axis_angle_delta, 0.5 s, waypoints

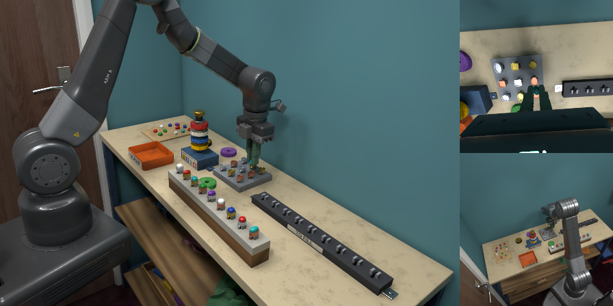R 535 -214 84, 0 0 -100, -24 -97 0, 10. Base. Camera -222 -729 541, 71 56 -43, 63 -78 3

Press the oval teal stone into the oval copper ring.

position: 0.1 0.2 0.0; gripper: 0.0
base: 0.0 0.0 0.0
